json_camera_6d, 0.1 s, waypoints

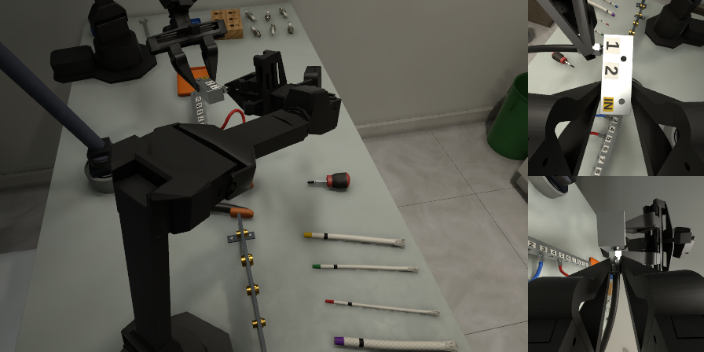R -59 -165 707, -77 -32 56, -10 -80 -59, 10. L -115 -177 729, 32 94 14, -88 35 -32, 30. Camera 672, 0 -65 -76
{"right": {"position": [-0.059, -0.165, 0.707], "rotation": [-0.636, 0.510, -0.580, -0.100, -0.799, -0.593], "gripper": 0.010}, "left": {"position": [-0.115, -0.177, 0.729], "rotation": [0.344, 0.019, -0.939, -0.881, 0.352, -0.316], "gripper": 0.030}}

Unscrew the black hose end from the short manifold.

{"right": {"position": [-0.059, -0.165, 0.708], "rotation": [-0.627, 0.589, -0.510, 0.052, -0.622, -0.781], "gripper": 0.006}, "left": {"position": [-0.113, -0.177, 0.730], "rotation": [0.349, 0.016, -0.937, -0.878, 0.354, -0.321], "gripper": 0.026}}
